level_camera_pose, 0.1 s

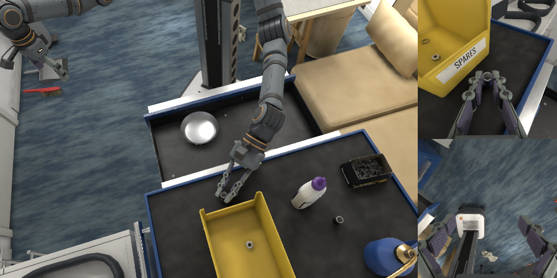R -553 663 607, 0 100 0, -88 0 48, 106. L 8 708 205, -50 52 -69, -81 0 59, 16. Camera 1693, -5 88 46, 100 5 0
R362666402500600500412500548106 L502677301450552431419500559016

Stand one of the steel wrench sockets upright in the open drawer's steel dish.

L502676303448552432421500561000
